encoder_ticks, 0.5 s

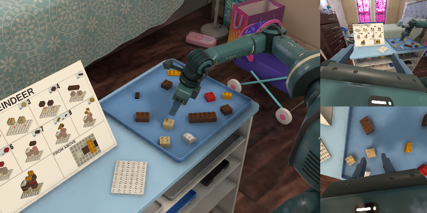R joints 36 76 -38 118 -115 82 52, 432 -379 85, 32 -8 -95, -26 -96 -1, 44. L joints -34 50 48 130 129 -51 113, 361 292 266, 63 -78 -7, -77 -59 -24, 110. Torso joints 250. Base. Camera 482 741 1039, 0 -76 -65, -100 -1 2
2454,2908,1617,3395,735,2983,2644,44,1664,2613,2593,3532,3513,1469,3334,110,250,0,0,2048

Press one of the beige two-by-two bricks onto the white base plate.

2445,2890,1604,3384,714,2976,2644,44,1664,2613,2593,3532,3514,1469,3334,110,251,0,0,2048
